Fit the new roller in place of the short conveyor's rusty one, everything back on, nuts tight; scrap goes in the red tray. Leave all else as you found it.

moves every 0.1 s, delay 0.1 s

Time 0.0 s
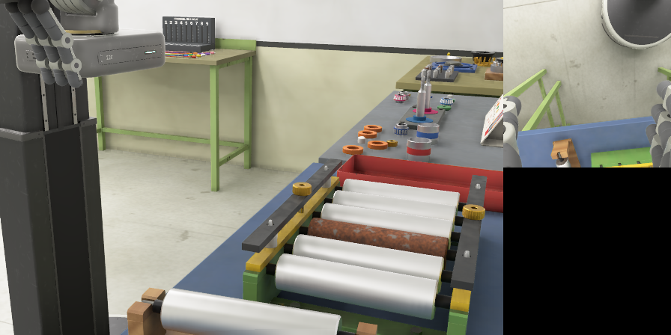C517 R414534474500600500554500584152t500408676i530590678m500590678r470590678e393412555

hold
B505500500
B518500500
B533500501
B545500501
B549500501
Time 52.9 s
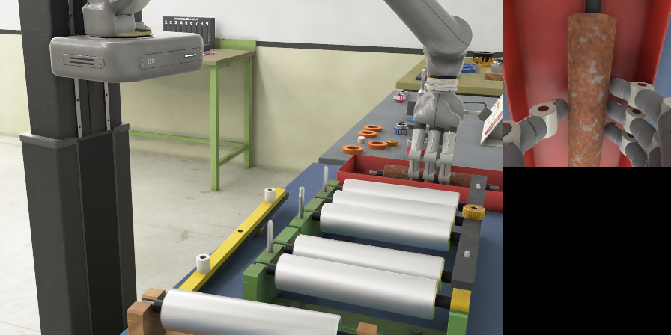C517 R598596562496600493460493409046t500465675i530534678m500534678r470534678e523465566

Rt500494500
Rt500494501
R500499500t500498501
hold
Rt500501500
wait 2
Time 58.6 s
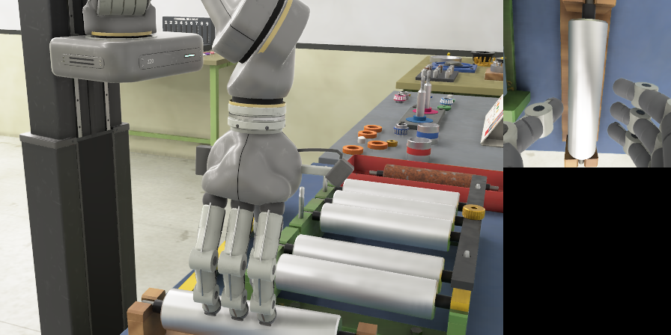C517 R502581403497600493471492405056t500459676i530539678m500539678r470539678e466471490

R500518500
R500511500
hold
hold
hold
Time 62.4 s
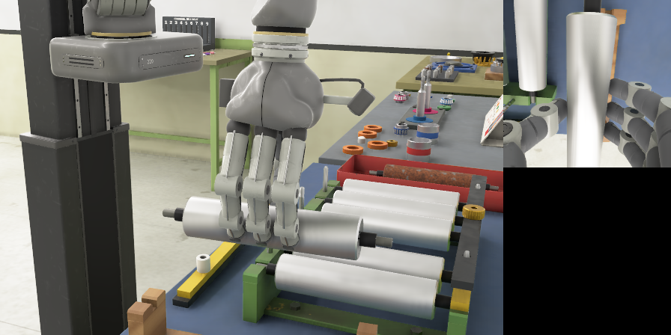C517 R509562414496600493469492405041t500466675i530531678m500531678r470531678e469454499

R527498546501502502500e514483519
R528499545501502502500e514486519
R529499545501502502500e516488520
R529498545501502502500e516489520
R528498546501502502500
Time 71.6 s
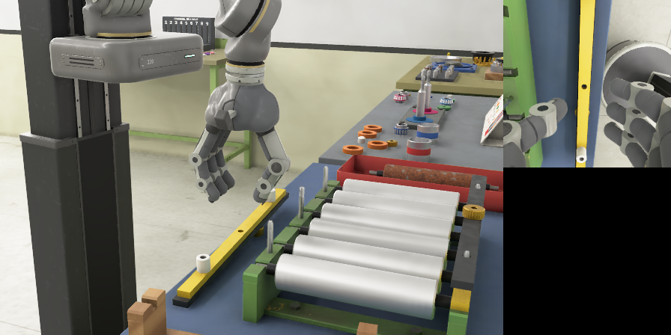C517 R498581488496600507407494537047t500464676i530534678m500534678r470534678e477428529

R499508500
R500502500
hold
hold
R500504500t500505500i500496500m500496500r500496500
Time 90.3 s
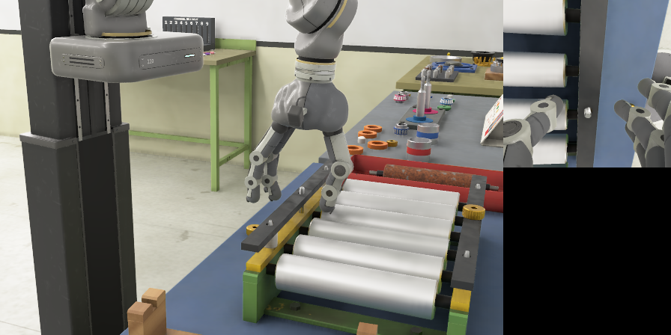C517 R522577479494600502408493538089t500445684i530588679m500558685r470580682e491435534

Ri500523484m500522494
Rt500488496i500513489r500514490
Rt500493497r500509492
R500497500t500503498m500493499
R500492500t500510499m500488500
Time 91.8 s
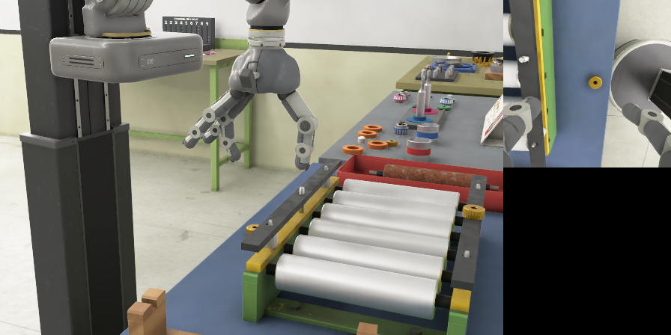C517 R506569500500600500407500538095t500433676i530624657m500552678r470619662e476418547

R494543507t500510500m500488487e520521477
R498543502t500510500m500488485e520525473
R500536500t500510500m500490489
R500524500t500510498m500496494
R500513500t500511492m500497498
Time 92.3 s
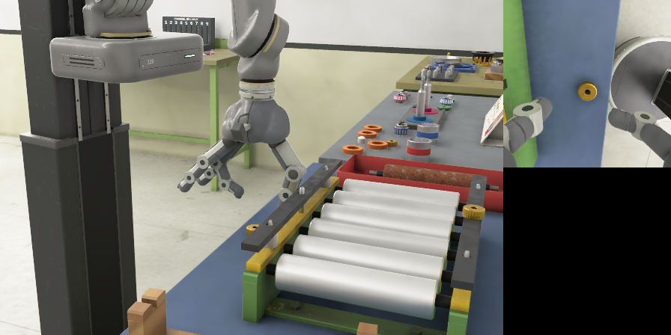C517 R504590503500600500407500538063t500447676i530624657m500533661r470619662e484428536

Rt500512487
Rt500513484
Rt500512490m500498499
R500500500t500508500i500499502m500488496r500503497
Rt500511501i500496504m500478490r500499500
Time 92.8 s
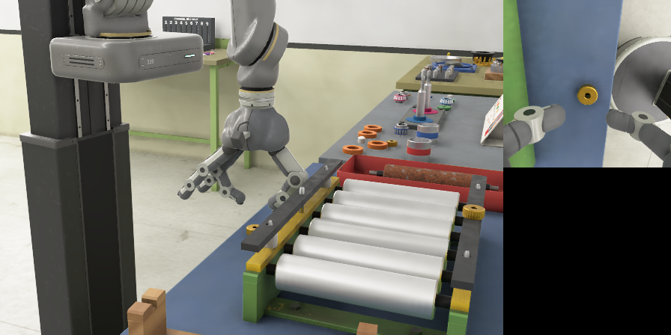C517 R504592503500600500407500538041t500465660i530624657m500530660r470619662e485431534

Rt500516496i500493506m500472485r500496503
R500500500t500496498i500500499m500509504r500507493
R500501500t500501497i500505496m500512508r500507494
Rt500491499i500506495m500522510
Ri500505496
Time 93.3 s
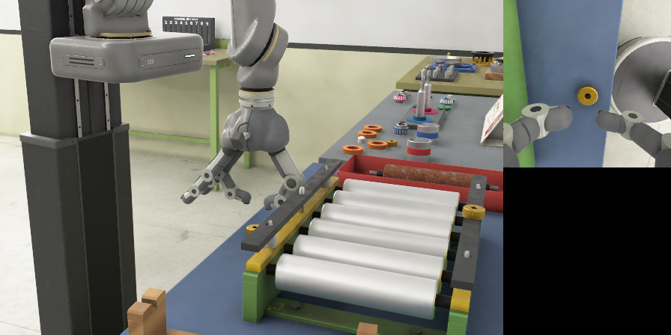C517 R504592503500600500407500538027t500472659i530619662m500522658r470616664e485431533

Ri500505496
hold
R500501500
R500507499
R499514499
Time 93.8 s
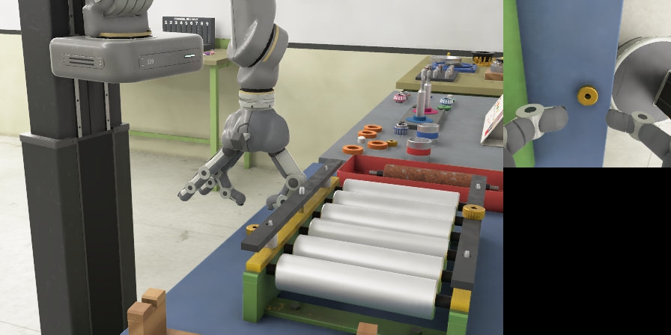C517 R504593503500600500407500538040t500467657i530625657m500530660r470616664e485431533

R499523499
R499526499
R499522499
R500513499
R500505500
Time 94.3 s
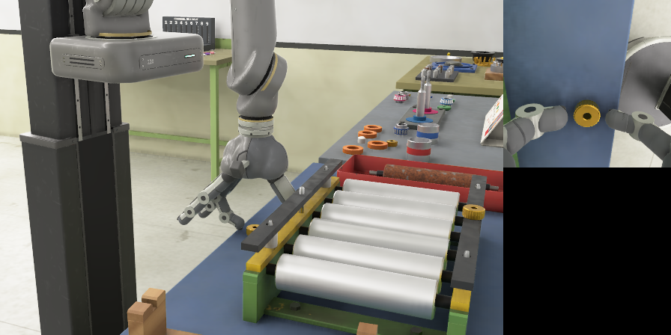C517 R503605503500600500407500538040t500467658i530625657m500530660r470616664e489440526

hold
hold
Rt500508500m500494500r500508493
Rt500513500m500488500
hold
Rt500501500i500499501m500498499r500505496
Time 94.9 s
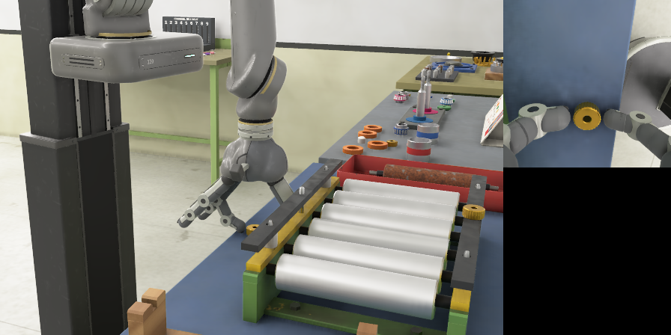C517 R504605503500600500407500538031t500472658i530625657m500526660r470619662e490441525

Rt500501498i500495504m500496496r500501499
Rt500504496i500493506m500490493r500496503
Rt500506496i500493506m500489494r500492507
Rt500508497i500492506m500489496r500492506
R500498500i500492506r500492506
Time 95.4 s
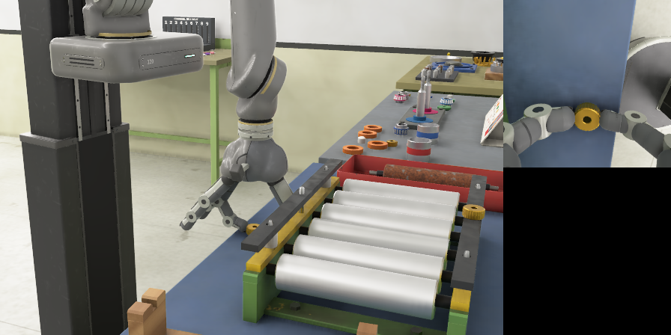C517 R504605503500600500407500538024t500475657i530619662m500522658r470618662e490441525

R500493500i500492506r500492506
R500485500t500508497i500492505m500488496r500492505
R500473500i500492505r500493504
R500462500i500493504m500487495r500497502
R500455501i500493504r500495503
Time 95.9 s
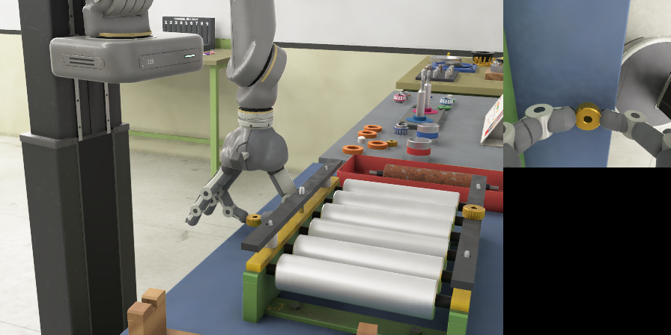C517 R504598503500600500407500538024t500476657i530607670m500523659r470606671e488435529

R500453500500499500500e479469529
R502454497500498500500i500495503r500498501e477473525
R504460493500495501500i500496502r500499500
R510471487501489501500
R515483482501485501500r500498501
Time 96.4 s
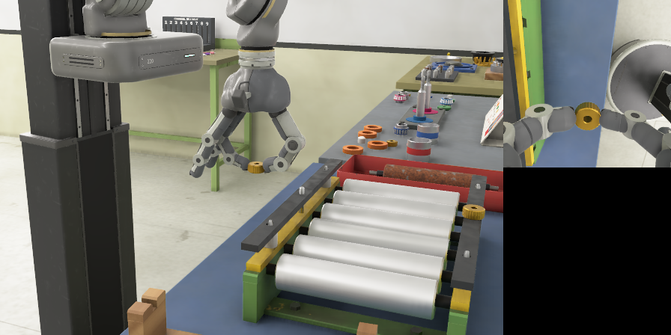C517 R504574501501600499406501534023t500476657i530599675m500523660r470602673e477420544

R516492480500484500500i500499500r500496502
R516498480500483500500
R515500480500483500500i500498500
R516500480500484500500
R515500480500484500500i500498501r500498501
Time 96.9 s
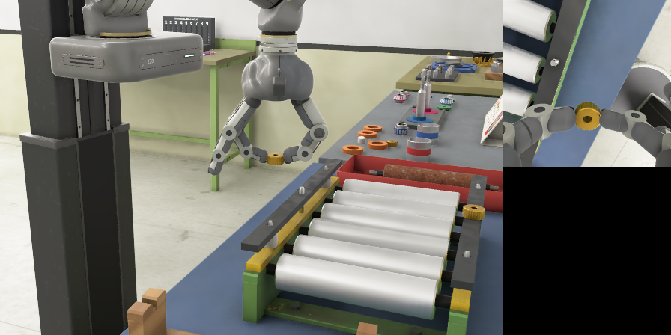C517 R513569491500600500400500503023t500476657i530596676m500523660r470598675e477422540

R516500481499483499500
R515503480499484499500
R513507483500486500500
R508510489500491500500
R504509495500496499500
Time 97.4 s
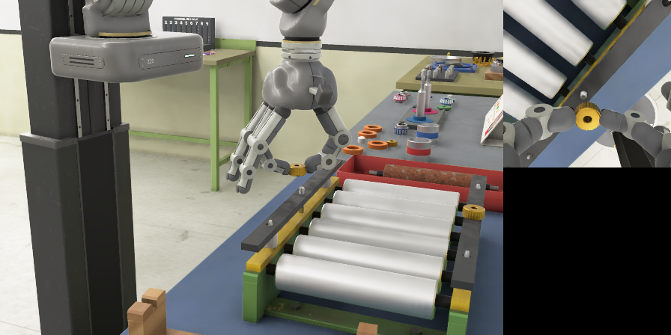C517 R521571480500600500404500473023t500476657i530595676m500523660r470597676e480428532

R501504499
R500501500
R500500500499500500500
hold
R500499500500500500500
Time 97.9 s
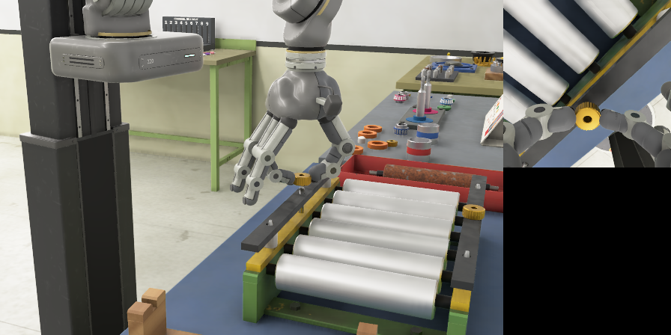C517 R522573479500600500405500469023t500476657i530594677m500523660r470597676e481430530

hold
hold
R500503500
R501505500
R501506500
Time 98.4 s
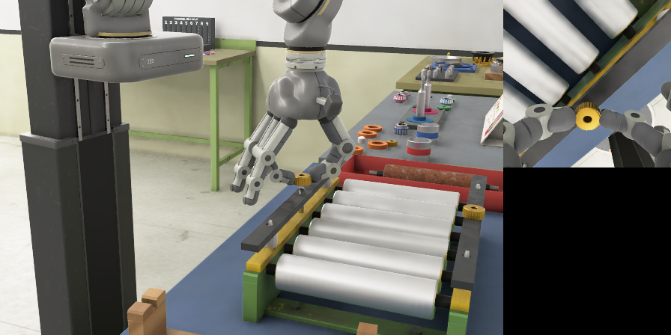C517 R522574479500600500405500469023t500476657i530594677m500523660r470597676e481430530

R500506500500504501500
R499504500500522500500e506504502
R500501500500542500500e509502508
R499499500500551500500
R499500500500552500500
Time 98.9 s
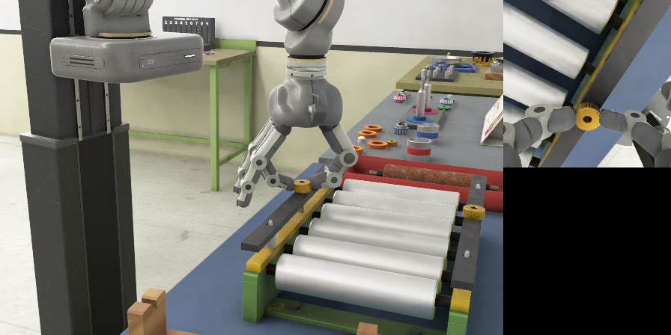C517 R522576479500600500400500503023t500476657i530594677m500523660r470597676e485432531

R499500500500552500500
R499500500500548500500
R499500500500529500500
R499500500500510501500
hold
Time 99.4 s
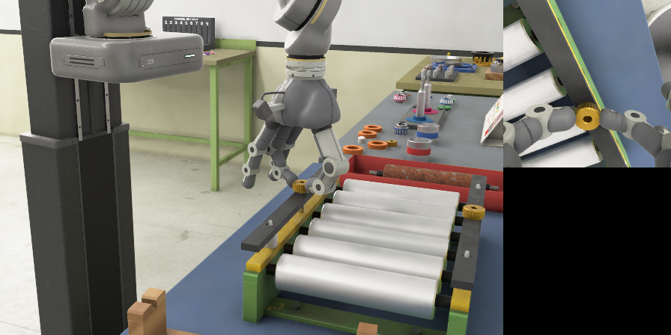C517 R522576478500600500437500578023t500476657i530594677m500523660r470597676e492434538

hold
R500499500t500506498m500490496
R500498500500500499500t500502499m500496499
R499498500t500499500m500501500
R499497500t500498500m500502500
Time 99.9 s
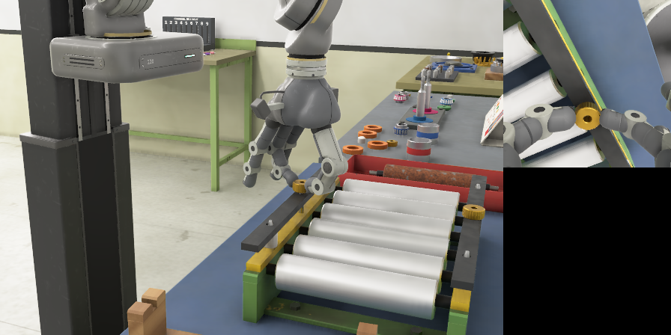C517 R522576478500600500438500579025t500475658i530594677m500523660r470597676e493434539

R500497500t500497499m500503499
R500496500t500496500m500504499
R500495500t500489502i500515492m500511502r500514492
R500494500t500486509i500517491m500519515r500517490
R500494500t500482518i500521487m500518518r500516490
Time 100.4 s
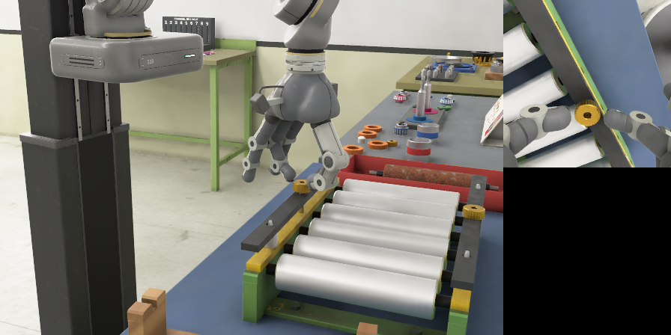C517 R522574478500600500438500579039t500468658i530601673m500531661r470603673e492433539

R500494500i500516489r500514490
R500495500i500513490r500512490
R499497502i500509493r500510492
R492500511500498500500
R484501518500495500500e489488505
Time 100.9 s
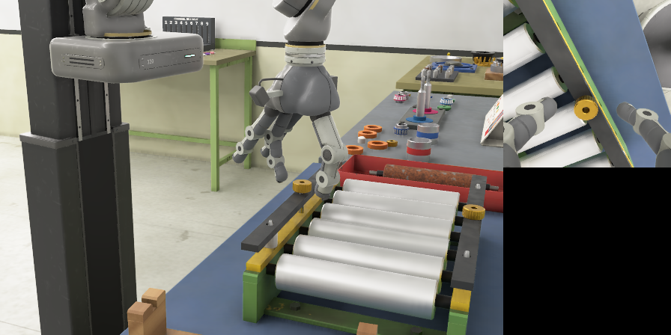C517 R521571479500600500438500578072t500451677i530623659m500547678r470623658e491431540

R479501511500494500500t500500499i500501499r500501499e487490500
R479500500500494500500e488494495
R479501501501494501500e489494496
R479500508500494501500t500507500
R477500518500494501500t500508500
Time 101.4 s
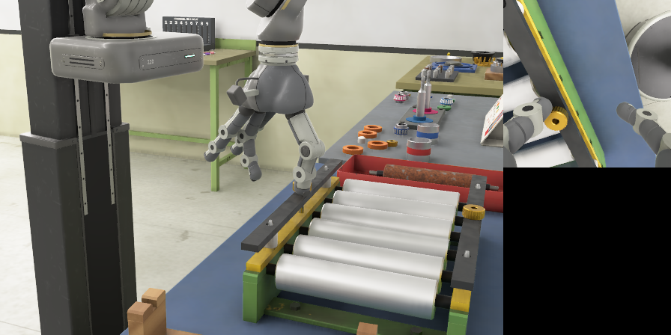C517 R510572483500600500430500571078t500445676i530624657m500547678r470625657e485426540

R480501525501494500500t500510500
R497500527501493500500
R513500522500493501500t500501500
R523501506500494501500t500498500
R525500489500494500500
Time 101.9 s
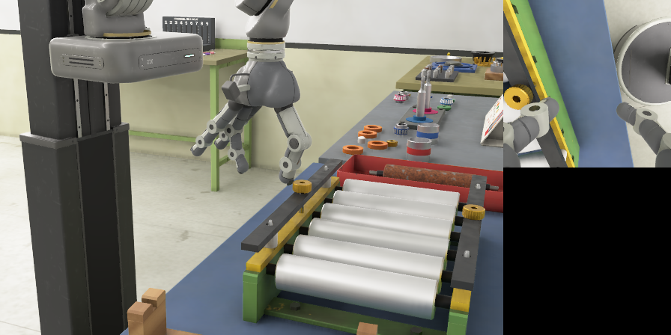C517 R509572494500600500422500562070t500454676i530625657m500547678r470625657e481422545

R520500481501494500500
R513500480500495500500
R506500476499495499500t500492501
R496500474500496500500t500493500
R486500476500496500500t500496500
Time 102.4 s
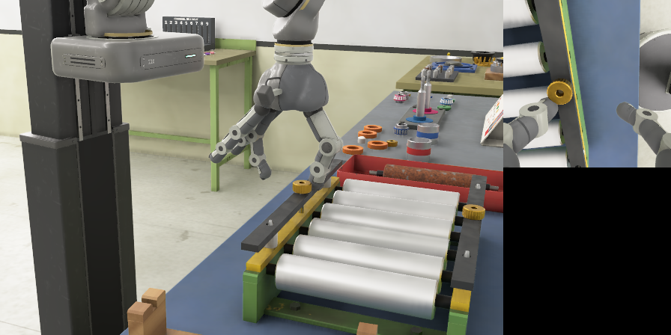C517 R517572486500600500415500552073t500450676i530625657m500547678r470625657e486427542

R481500484500496500500
R480500494500496500500t500503500e487496491
R478500501500495500500t500506500
R473500508500494500500t500509500
R471501517500494500500t500511500
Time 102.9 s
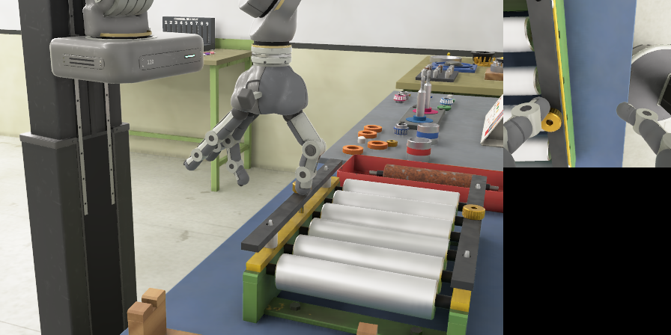C517 R507572479500600499410500544081t500443676i530625657m500547678r470625657e481426536

R486500526500494500500t500511500
R505500527500494501500t500504500
R521501513501494501500t500500499
R528500496501494500500t500498500
R524500488500494500500
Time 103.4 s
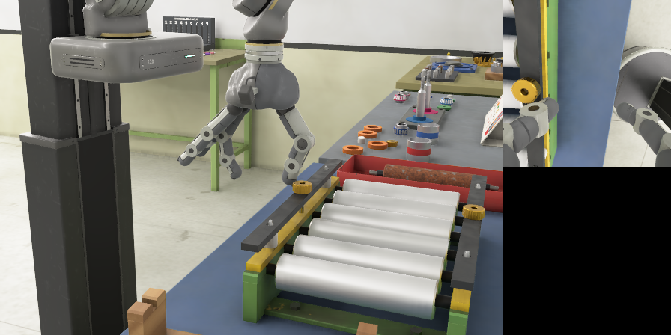C517 R508572489500600500406500533070t500453676i530625657m500547678r470625657e478423540

R518500485499494500500
R512500479500495500500t500492501
R504500474500496500500t500491501
R493501475500496500500
R487501480500496500500
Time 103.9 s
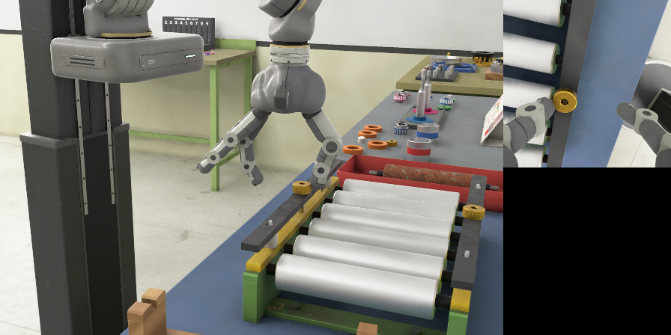C517 R515572481500600500402500521076t500447676i530625657m500547678r470625657e482427536

R483500487500495500500t500503500
R478500493500495500500t500506500
R470501499500495500500t500509500
R467501507500494500500t500511500e481490497
R479501522500493501500t500512500e486489504
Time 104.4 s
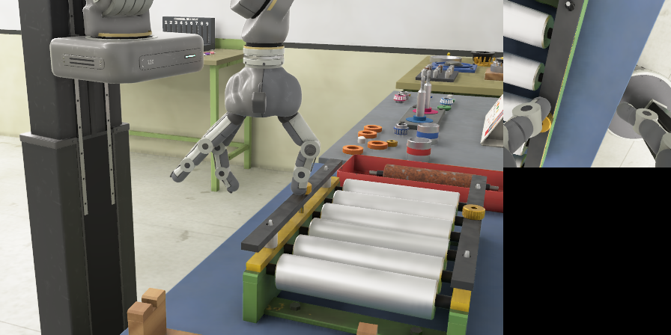C517 R504572475500600500401500512077t500446676i530625657m500547678r470625657e477426532

R497499527500494501500t500504500e495490512
R515500518500494500500t500501500
R526500505500494500500t500498500
R526501497501494501500
R522500492500494500500t500496500
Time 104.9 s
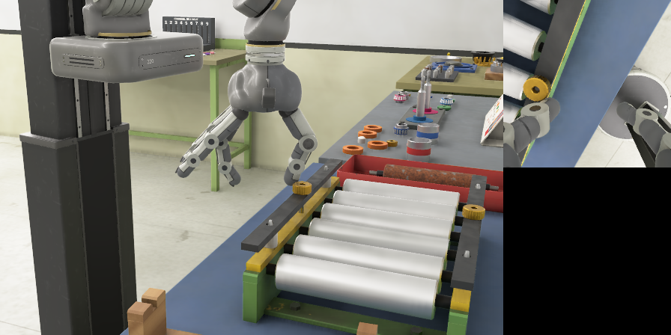C517 R508572484500600500400500500067t500457676i530625657m500547678r470625657e476424535

R518500484499495499500t500492500
R512501477499496500500t500492500
R502500474500496500500t500496500
R494500477500496500500
R487500483500495500500t500502500
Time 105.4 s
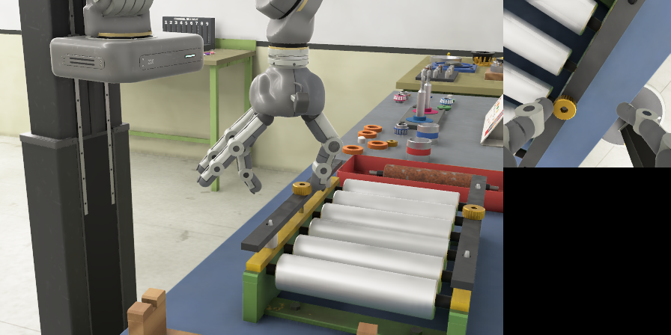C517 R515572476500600500401500488077t500446676i530625657m500547678r470625657e479428531

R481501488500495500500t500504500
R473501490500495500500t500507500
R466501495500494501500t500511500
R471501513500493501500t500512500
R487500526500493500500
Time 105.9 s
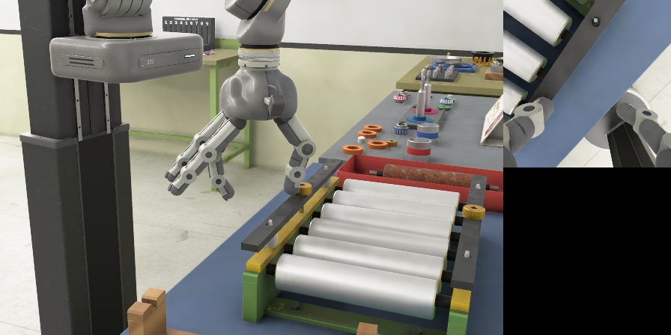C517 R503572471500600500402500478074t500449676i530625657m500547678r470625657e473427527

R508500523500494501500t500502500
R524501513500495501500t500499500
R526501505500494501500
R523500499500494500500t500495501
R522500491500495499500t500490501
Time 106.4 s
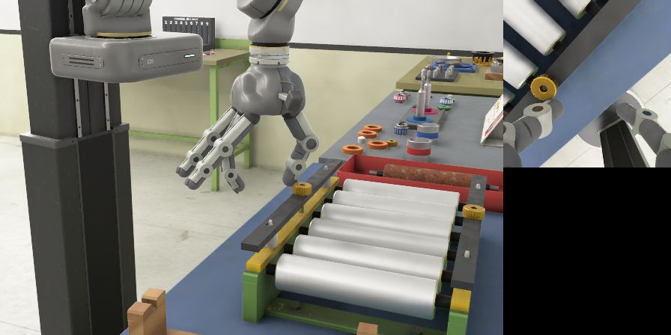C517 R509572481499600500406499466063t500460675i530625657m500547678r470625657e475425531

R522500484500496499500t500489501
R522500489499498500500t500493500
R522501503e510506501
R516500508t500501500
Rt500503500
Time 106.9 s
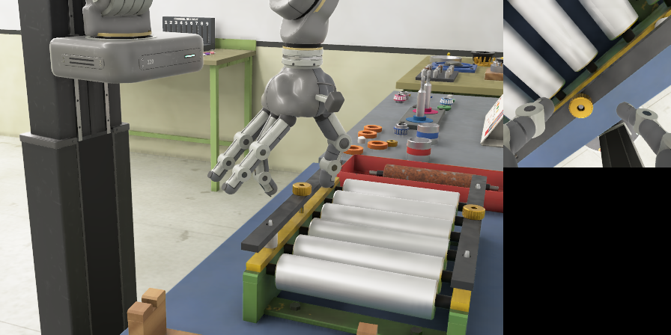C517 R521572479500600500408500461076t500448676i530625657m500547678r470625657e479429530

hold
hold
R500504501t500504497m500496494
R500509500t500509490m500488482
R500512499t500512484m500489483
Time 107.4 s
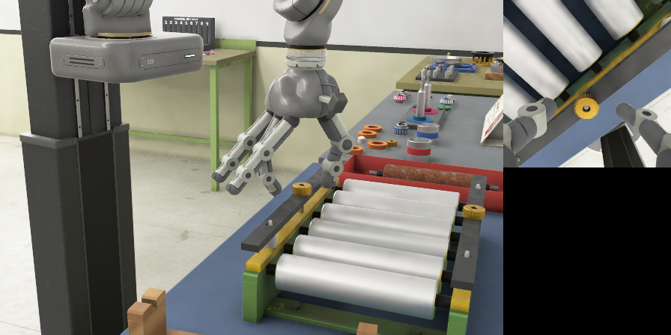C517 R522573479500600500408500461068t500452675i530625657m500543675r470625657e480429530

R500510499t500511485m500490488
R500506501t500509489m500491496
Rm500497499
R500500500t500503498m500495500
Rt500502501
